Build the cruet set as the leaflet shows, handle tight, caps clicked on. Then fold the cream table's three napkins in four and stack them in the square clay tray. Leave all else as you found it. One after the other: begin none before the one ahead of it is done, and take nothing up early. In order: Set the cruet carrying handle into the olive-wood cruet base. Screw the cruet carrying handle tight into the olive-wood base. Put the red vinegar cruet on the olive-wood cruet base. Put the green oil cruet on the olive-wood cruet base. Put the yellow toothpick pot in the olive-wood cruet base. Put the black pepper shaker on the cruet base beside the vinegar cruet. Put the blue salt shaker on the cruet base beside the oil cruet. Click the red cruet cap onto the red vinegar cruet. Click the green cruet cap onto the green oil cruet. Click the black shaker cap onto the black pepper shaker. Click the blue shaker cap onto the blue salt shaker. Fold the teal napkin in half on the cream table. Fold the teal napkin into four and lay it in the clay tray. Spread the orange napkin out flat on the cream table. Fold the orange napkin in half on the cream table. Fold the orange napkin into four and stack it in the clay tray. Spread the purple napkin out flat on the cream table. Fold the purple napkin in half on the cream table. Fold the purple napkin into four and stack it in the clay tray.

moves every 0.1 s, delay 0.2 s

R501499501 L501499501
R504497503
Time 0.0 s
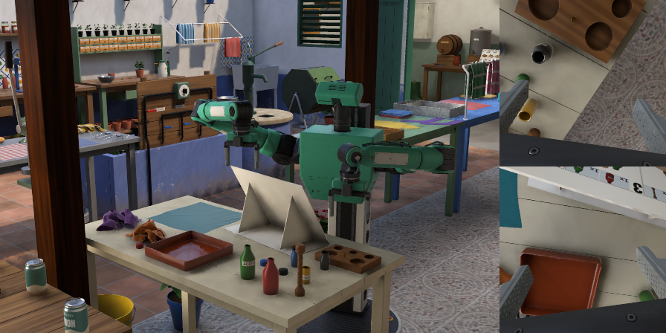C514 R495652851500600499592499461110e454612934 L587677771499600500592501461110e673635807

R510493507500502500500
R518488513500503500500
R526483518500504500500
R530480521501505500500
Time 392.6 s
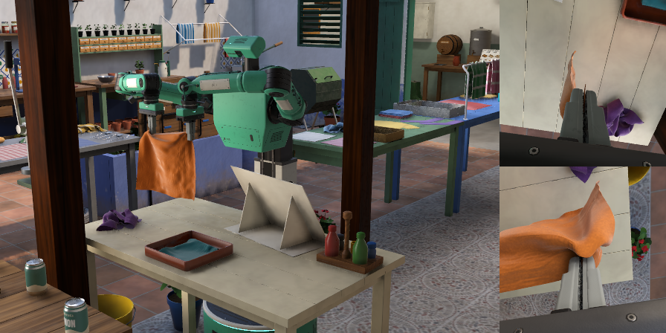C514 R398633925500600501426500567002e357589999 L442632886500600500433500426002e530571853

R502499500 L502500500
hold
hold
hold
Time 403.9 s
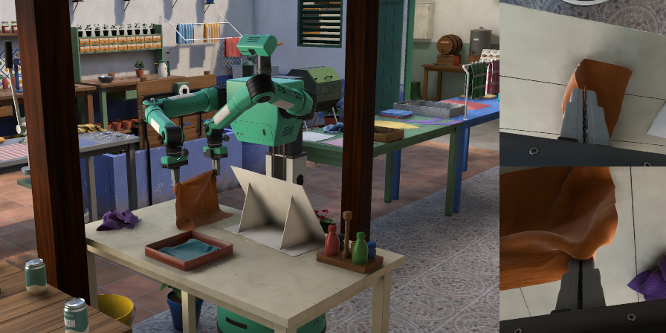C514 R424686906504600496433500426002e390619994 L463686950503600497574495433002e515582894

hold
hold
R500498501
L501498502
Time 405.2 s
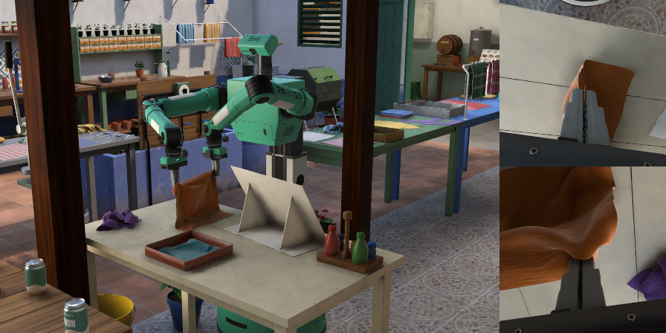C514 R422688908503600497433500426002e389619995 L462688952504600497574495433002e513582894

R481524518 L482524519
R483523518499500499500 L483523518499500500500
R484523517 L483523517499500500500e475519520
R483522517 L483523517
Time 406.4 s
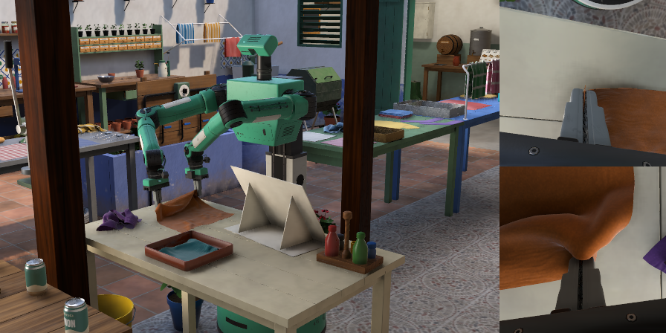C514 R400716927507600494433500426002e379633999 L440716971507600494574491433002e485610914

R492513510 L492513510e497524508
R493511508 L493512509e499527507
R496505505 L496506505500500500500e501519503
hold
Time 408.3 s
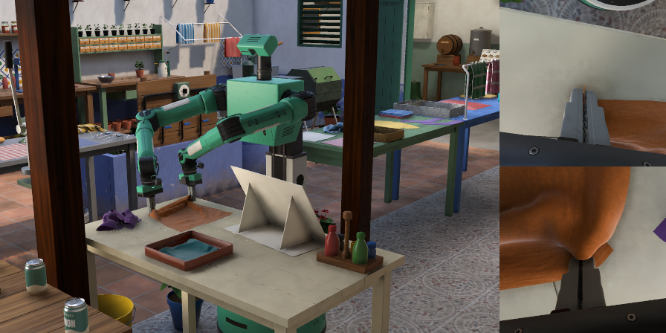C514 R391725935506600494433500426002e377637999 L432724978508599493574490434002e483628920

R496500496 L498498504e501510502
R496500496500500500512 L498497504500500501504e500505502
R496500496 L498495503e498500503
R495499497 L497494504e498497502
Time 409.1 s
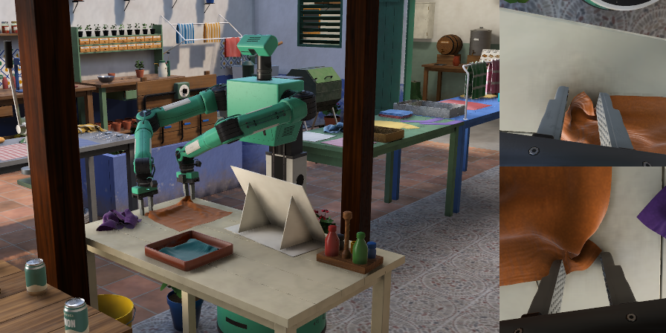C514 R385726934503600497434500425038e378637999 L429722982507599493574490434031e481629922

R500476501500504501500 L501485501501500500500
R501485501501507500500 L501488501501500501504
R501488501501511500500 L500487500502500502500
R500484500501515501500 L500483501503500503505
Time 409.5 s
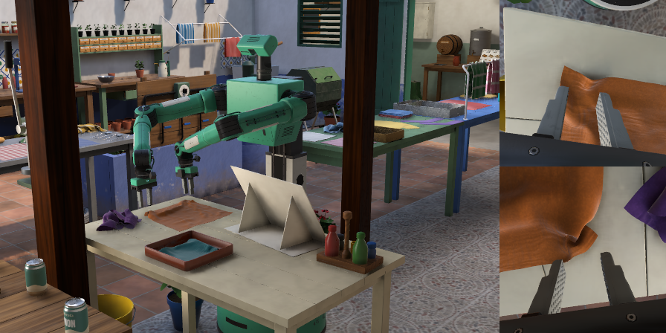C514 R384716935502600497432499427038e376631999 L428716982507600493574490433031e481626922

R501481500501518501500 L502480500503500504500
R503481499501519501503 L504480499503500504500
R505483497502519501500 L506482496503500503500e508489487
R507485495502518501500 L509484493502500502503
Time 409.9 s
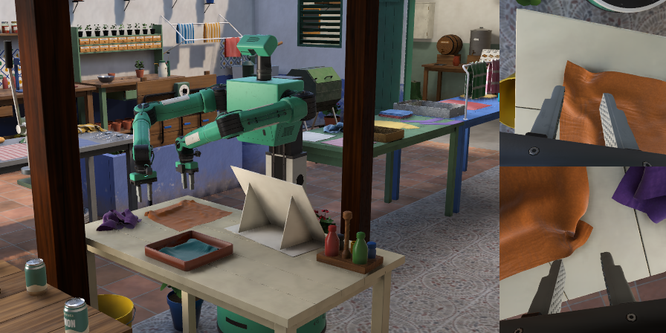C514 R384710935501600498419500442038e375628999 L428710982503600497574495433038e483623918

R509487493501518501500 L512487489
R511489491500519500504 L514490488
R513490488500519500500 L515492488
R515491487500518500500 L515493487
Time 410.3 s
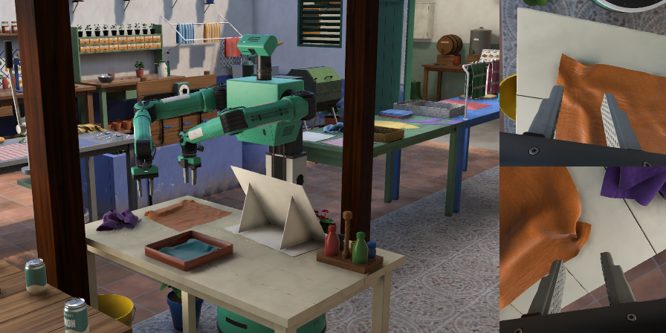C514 R386705933500600500407500463038e375625999 L430704980500600499574500433041e487618912

R517492486500518500500 L515493486
R516493486500519500500 L515493487500500500503
R516493485500519500500 L516494487
R516493485500519501503 L516494487e513494487
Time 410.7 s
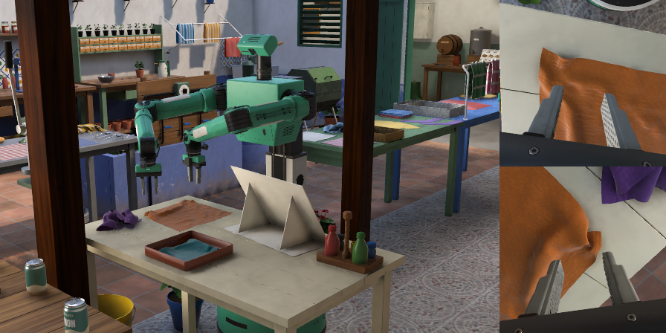C514 R391701928500600499401500489042e377625999 L436701975500600499574500433041e492616906

R517493485500518501500 L515493487e514492486
R517492486500518500500 L515493487e514494487
R516493486500519500500 L516494487e515495486
R516492485500519500500 L515493487e515495486
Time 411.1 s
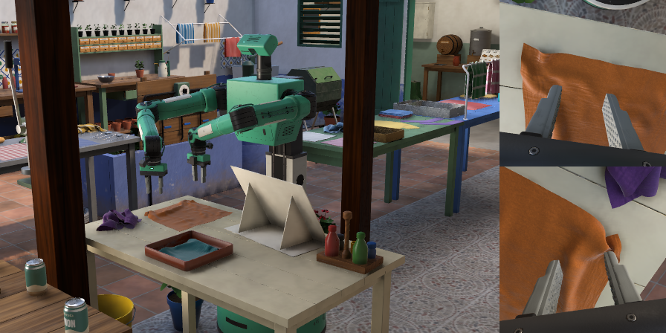C514 R398698921500600499402500520045e380625999 L442698969500600499574500433044e498613901

R517493486500518500500 L515494487e516494487
R516493486500518500500 L515494487
R514494487500517500500 L514494488
R513494488500515500500 L513495489
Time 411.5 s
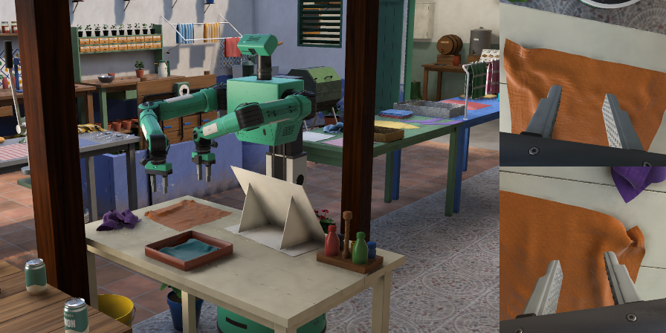C514 R405696915500600500411500545045e383624999 L448695963500600499574500433044e504610896

R511495491500512501500 L510496492
R508496495500508501500 L507497495
R504498498500504500500 L504498498
hold
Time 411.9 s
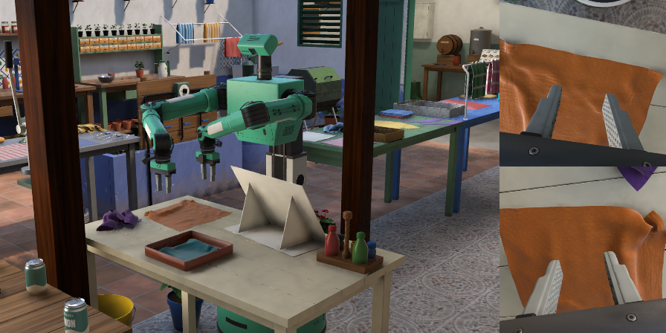C514 R410694911500600500422501562045e387624999 L453694959500600499574500433044e509609892

hold
hold
R500505500 L500505501
R498512500 L499512501
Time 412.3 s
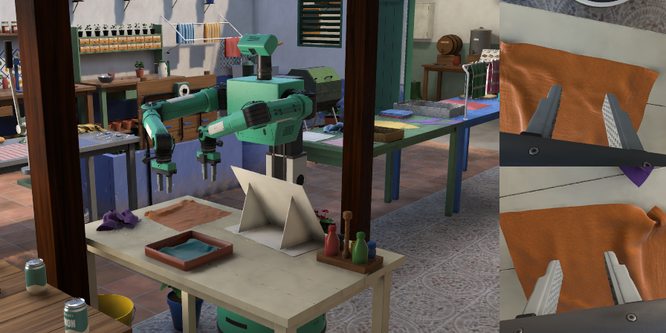C514 R411693910500600500425500567045e387624999 L454693958500600499574500433044e510608891

R496520499 L498521502501499500500
R493526499 L497526502
R493530499 L496530502e493520506
R493532499 L496532503e492520507
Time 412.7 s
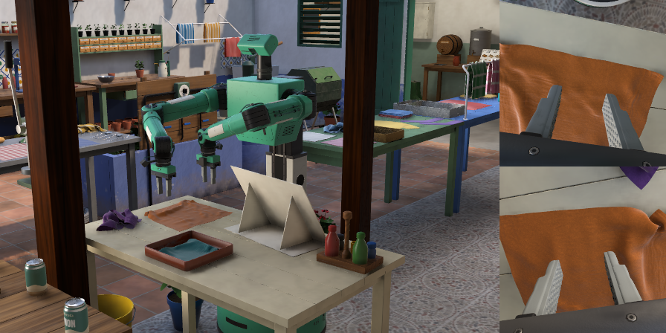C514 R410698909500600500425500567045e388626998 L453698958500600500575500433044e509612891

R493532499 L496533503e493522507
R494532499 L497532502500500500500e495522506
R496529499 L498529502e495518506
R498526500 L500526501
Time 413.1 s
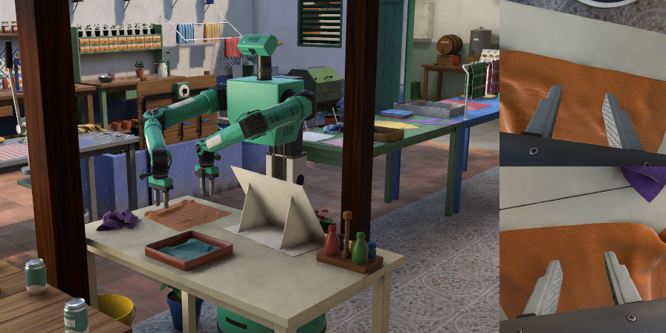C514 R406712908500600500425500567045e390633997 L451712959500600500575500434044e507620894

R500520500 L500520501
R501513500 L501513501
R502506501 L501506501
R501501501
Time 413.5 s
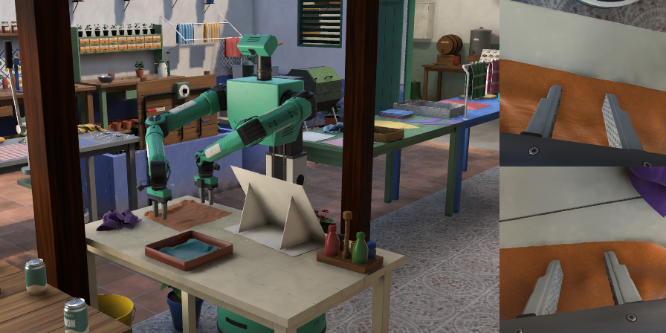C514 R405723908500600500425500567045e393639996 L451723959501600500575500434044e505627896

hold
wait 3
R501499501 L501500500
R501501501 L501501500
R501502501 L501502500
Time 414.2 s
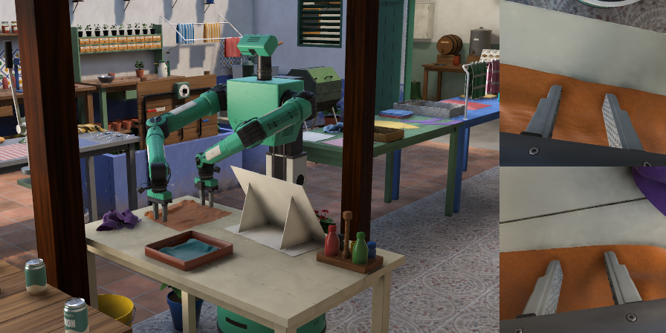C514 R405725908500600500425500567045e394640996 L451725959500600500575500434044e505629897

R501503501 L501502501
R501502500 L501502501
R501502500 L501502501
R501502501 L501502500
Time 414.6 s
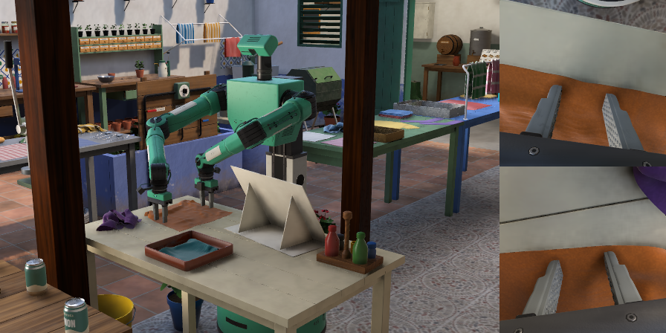C514 R405726908500600500425500567045e394641996 L451726959500600500575500434044e505629897

L501503500500500500503
R501503501500500500490 L501503500500500500490
hold
R500502501500500500497 L501502500
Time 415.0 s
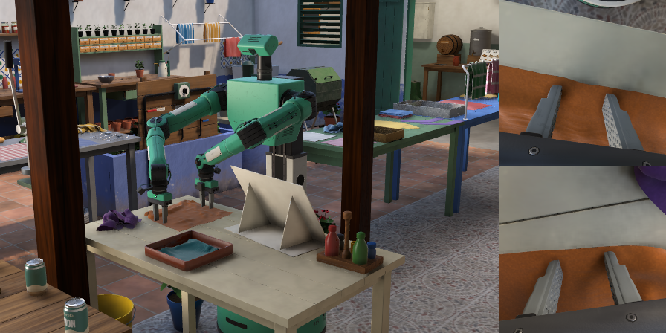C514 R405726908500600500425500567045e394641996 L451726959500600500575500434045e505630897

hold
R500502501500500500490 L501502500500500500490
hold
L501502500500500499497
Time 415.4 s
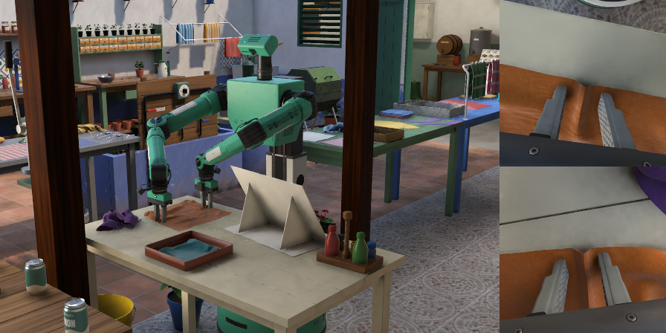C514 R405726908500600499425500567032e394641995 L451726959500600500575500434034e505630897

hold
R501502501500500500490 L501501500500500500490
hold
R501502501500500500497 L501502499500500500497
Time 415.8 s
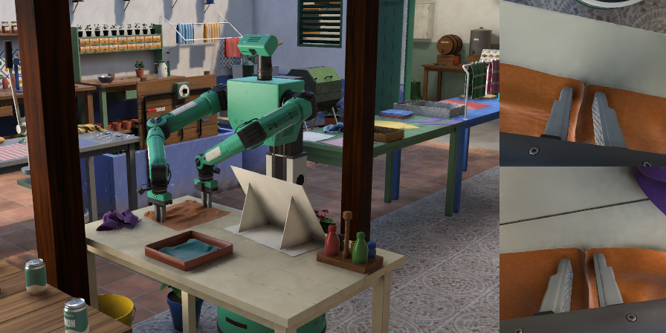C514 R405726908500600499425500567023e394641996 L450726959500600501575500434022e505630897

hold
R501502502500500500494 L501502500499500500495
R501502501500500500494 L501502500499500500495
hold
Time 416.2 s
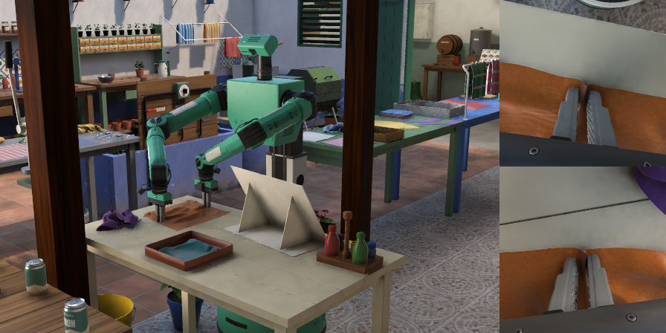C514 R405726908500600499425500567011e394641996 L451726959500600501575501434011e505630897

R501503501
R501502501
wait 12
R501503501
hold
R501502501
hold
hold
hold
hold
hold
hold
hold
hold
hold
R501503501
hold
R501502501
hold
hold
hold
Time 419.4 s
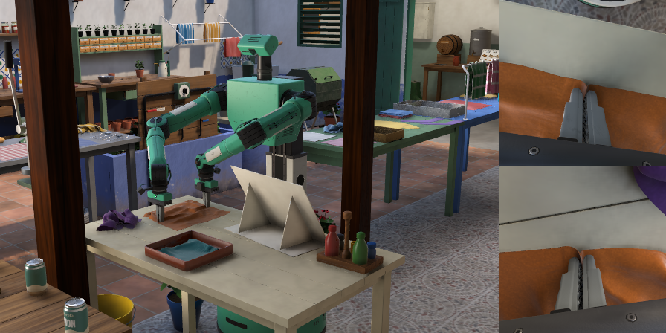C514 R405726908500600499425500567002e394641996 L450726959500600500575500434003e505630897

hold
hold
hold
hold
R501503501
hold
R501502501
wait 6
R501503501
hold
R501502501
hold
hold
hold
R501498501 L502499499
R502494500 L502494499
R502487499 L502487499
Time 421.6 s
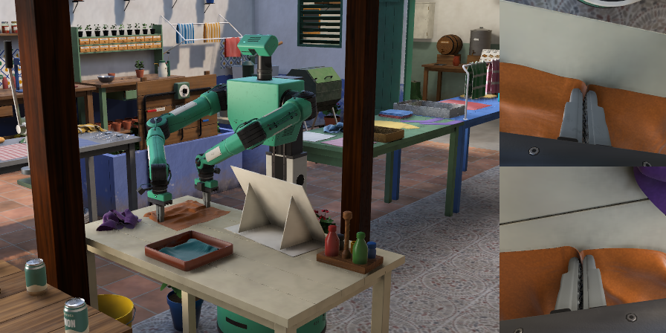C514 R405726908500600499425500567002e394641996 L450726959500600500575500434003e505630897

R503481498 L503482499
R505479497 L505480497
R507479496 L507479495
R508479494 L508480493
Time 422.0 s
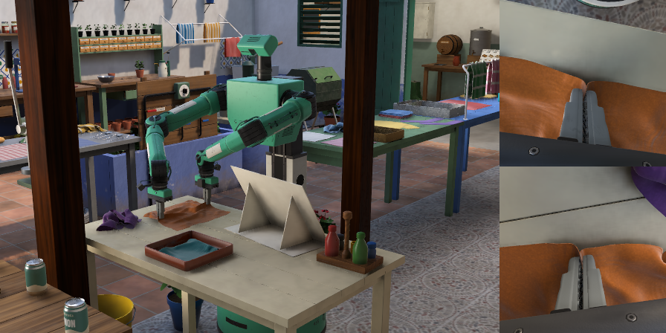C514 R406721907500600499425500567002e393639996 L451721959500600500575500434003e506627895

R509480494 L508480494e509486492
R509480494 L508480494e508485493
R507479494 L508480494e509486493
R507480494 L508481494e510486492
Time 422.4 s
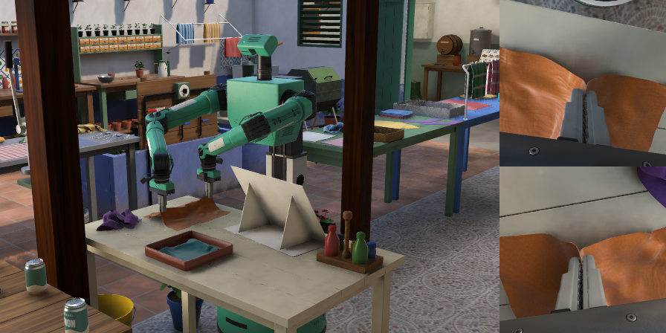C514 R409713905500600499425500567002e393635994 L454713956500600500575500434003e510622892

R508480494 L508480493
R509481494501500500500 L507480494
R508479493 L507479494
R508480494 L508481495
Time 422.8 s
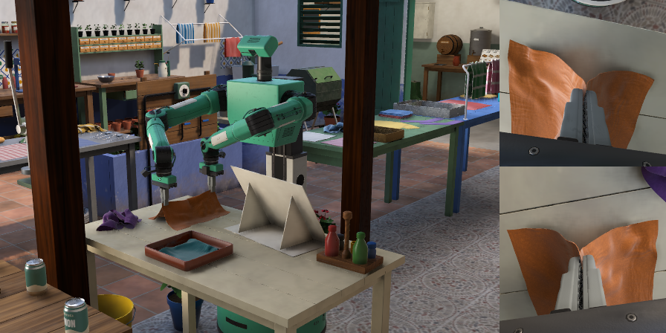C514 R411705902500600499425500567002e393632992 L457704953500600500575500434003e513615889

R507479494 L508480494
R508480494 L508480494
R508481494 L508481494
R507481494 L507482494
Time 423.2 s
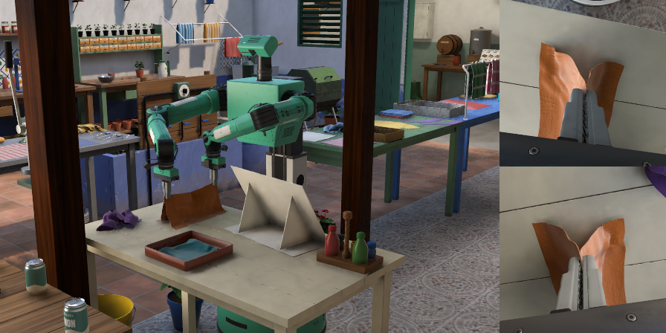C514 R415696899500600500425500567002e395627989 L460696951500600500575500433003e518610886

R506483496 L506484495e508488497
R505487497 L505487497
R504491498 L504491498
hold
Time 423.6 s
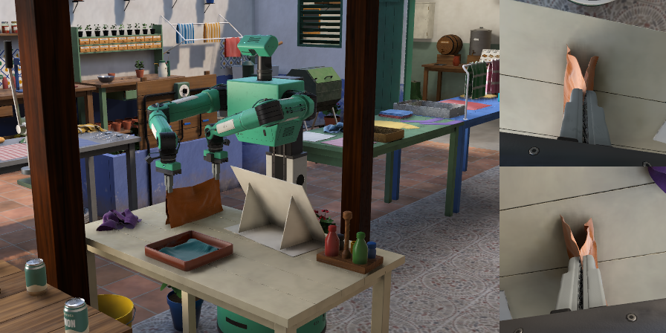C514 R417689896500600500425500567002e397624987 L463689948500600500575500434003e523605884

hold
hold
hold
R501498501
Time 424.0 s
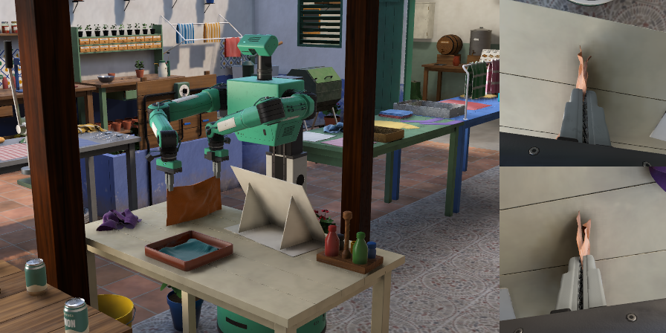C514 R418688896500600500425500567002e397622986 L464688947500600500575500434003e524603884

hold
hold
hold
hold
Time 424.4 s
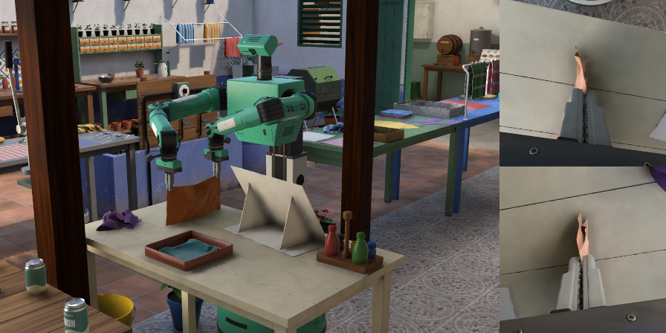C514 R418688896500600500425500567002e397622986 L464688947500600500575500434003e524603884

R500499502
L500499502
R500499502
hold
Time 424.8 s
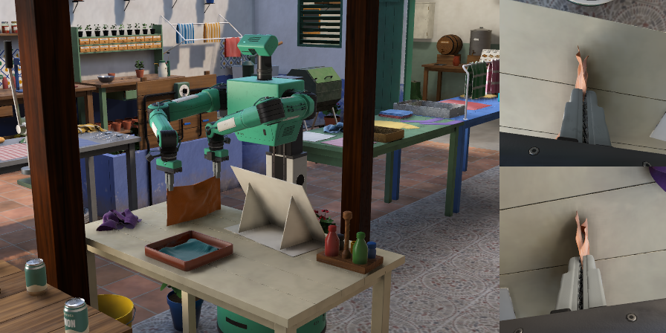C514 R418688896500600500425500567002e397622986 L464688947500600500575500434003e524603884

hold
hold
hold
hold
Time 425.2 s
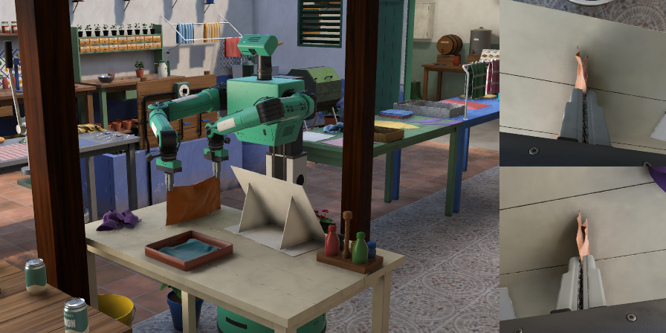C514 R418688896500600500425500567002e397622986 L463688948500600500575500434003e524603884

hold
R498501504499500500500 L498501504
R495503507499500499500 L495503506500500499500
R492505509 L492506509499500499500
R491506509499500499500 L491507510499500499500
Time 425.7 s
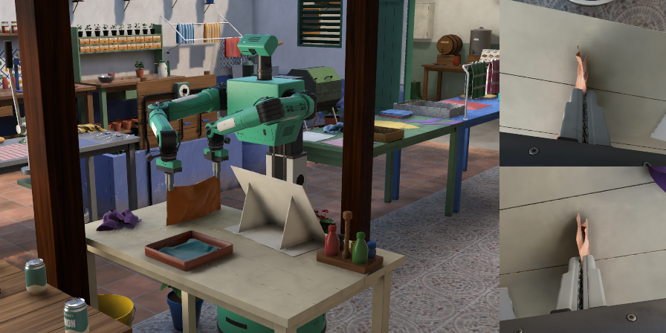C514 R418688896500600500425500567002e397622987 L463688948500600500575500434003e523603884

R491508510499500499500 L491508510499500499500
R490509511499500499500 L490509510499500499500
R488511512499500498500 L489511512498500499500
R488512513498500498500 L488512513498500499500
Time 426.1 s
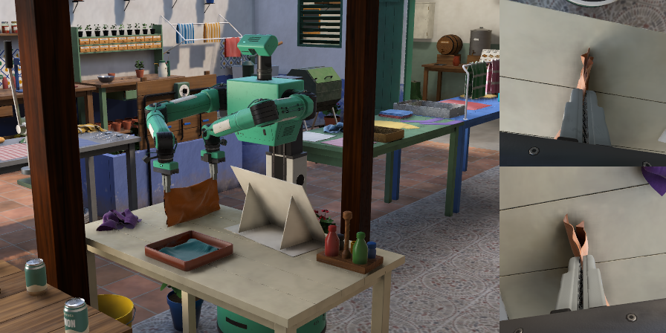C514 R414691900501600498425502567002e393624991 L459691951502600499575498434003e517606887

R487513514 L487513513498500499500
R487514514498500499500 L487514513499500499500e479510515
R487515514498500498500 L487515514499500498500
R486515514 L486515514498500498500
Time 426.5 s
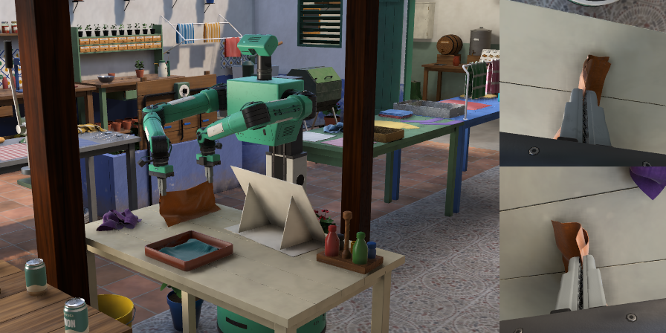C514 R408696905504600496426505567002e389627997 L454696956504600497575495434003e509609892

R486515514499500498500 L486515514
R486516515498500498500 L486516514498500499500
R486516515498500498500 L486517514
R487516514 L486517515499500499500
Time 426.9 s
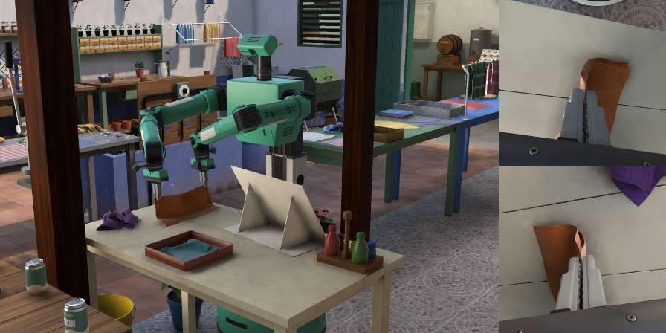C514 R402703910506600494426508566002e385631999 L448703962507600495574491434003e500614899

R487517514499500499500 L487516514499500499500
R487516513498500499500 L487516513498500499500e483511520
R487516513498500498500 L488516513498500499500e484510520
R488515512 L488515513498500499500
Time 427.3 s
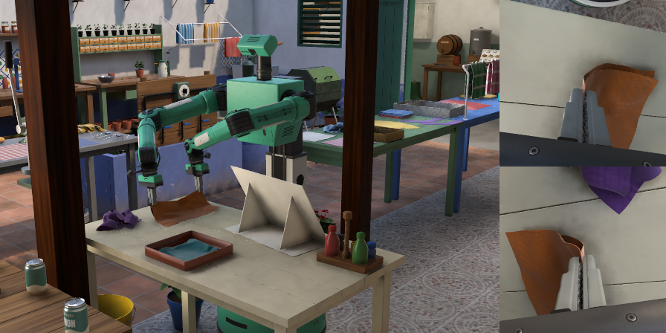C514 R396710916508599492426512566002e382635999 L441710967509599493574489434003e492620906

R489514511499500499500 L489514511499500499500
R491513510499500499500 L490513510499500499500
R491511510498500499500 L492512509499500499500
R492510509 L492511509
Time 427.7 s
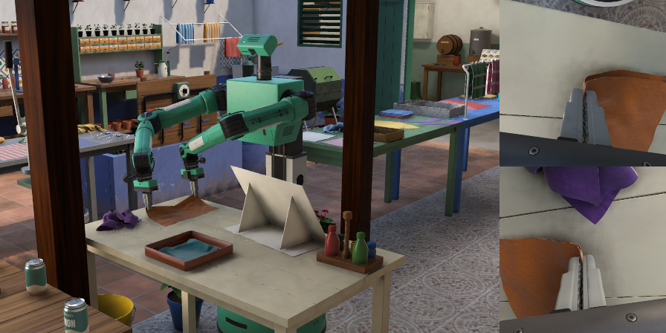C514 R390717921511599490426515566002e381638999 L436717973511599490574485435003e486625914

R493509509499500499500 L493509508499500500500
R495508507 L494507507
R497504504 L497504504
R500501501 L500501501500500500500
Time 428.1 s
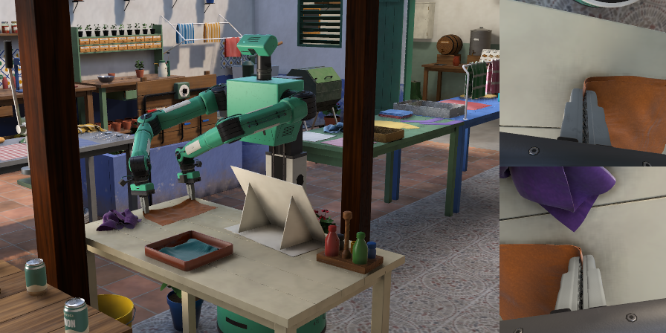C514 R386722924512599488426517565002e380641999 L432722976513599489574483435003e482629920

hold
hold
hold
hold
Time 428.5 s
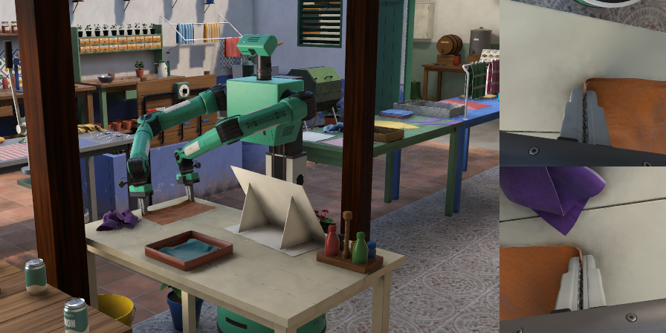C514 R385724925513598488427517566002e380641999 L431724977513599489574483435003e482630922

hold
R502499500
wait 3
R501498501500500500513 L500498501500500500513
R500497501500500500528 L499498502500500500528
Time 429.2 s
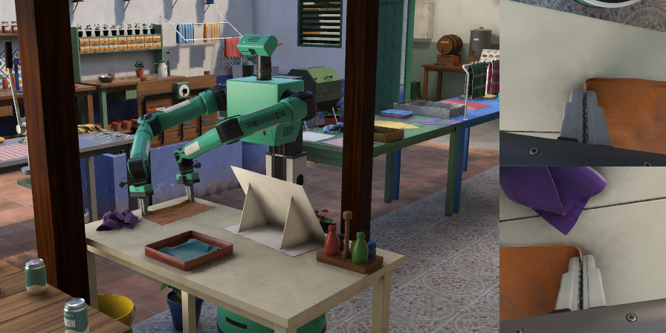C514 R385724925513598488427517566002e380641999 L431724977513599489574483435003e482630922

R498497502 L498497503
R497496503 L498497503
R497494504 L497494503
R497491505 L496492504
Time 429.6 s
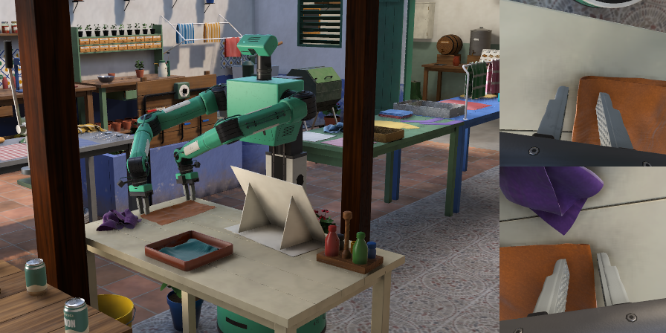C514 R384723926513598488427517566030e379641999 L430723978513599489574483435031e481630923

R496487505 L496487505
R496483505500500500503 L497484505500501500500e497490502
R498482503501503501500 L498483503501503501500
R499484502503506503503 L499484502503505503506
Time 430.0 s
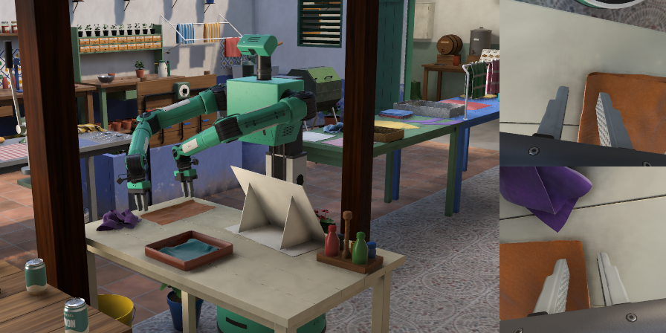C514 R382719928513598488427517566032e378640999 L428719980513599489574483435031e480629924

R500481502506509505500 L500481500505508505500
R500476502508511506504 L501478500507511506504
R502475505508513506500 L501477497508514506500
R504477508507514505500e499484494 L503478492507515506500
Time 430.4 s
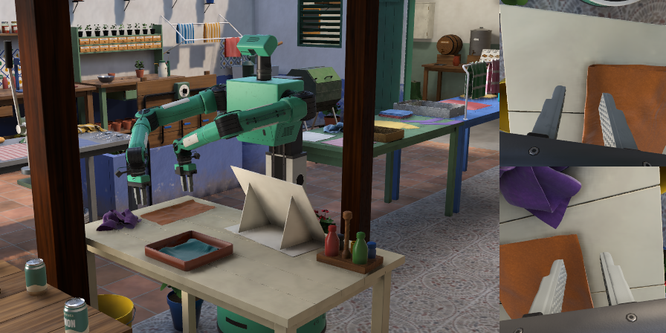C514 R381712929507599493433510573040e377635999 L427712980507599493568490427040e481624921

R504482509505516502500e498487500 L506482487504516503500
R505487508502517499500 L508486483502517501500
R506490509501518497500 L509490479501518500500e513489483
R507490510501518497504 L510491476500518500504e515488482
